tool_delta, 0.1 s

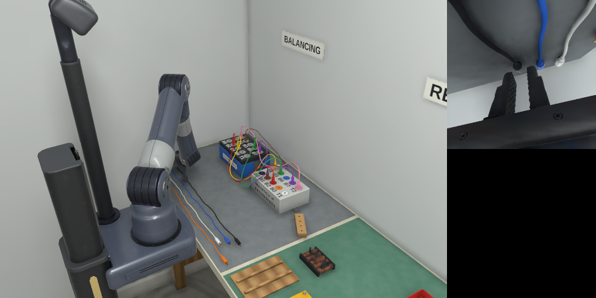R -258 942 1551, -39 58 72, -88 0 -47, 18. Base. Camera 966, -2 49 87, 100 4 0

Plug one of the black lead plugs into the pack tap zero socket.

R508500508 B500500500
